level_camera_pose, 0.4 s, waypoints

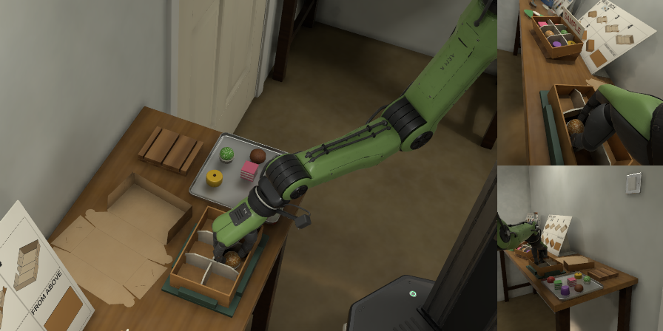R 70 1228 848, -1 100 4, -92 1 -40, 14, tips 15 26 124, 15 66 125, 7 44 67, -10 41 60. Base. Camera 2074, 6 75 66, 100 -8 0
R518807462499600504408501460014t500500500i500500500m500500500r500500500 B500500500

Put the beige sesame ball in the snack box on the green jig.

R518807462499600504408501460017t500498500i500502500
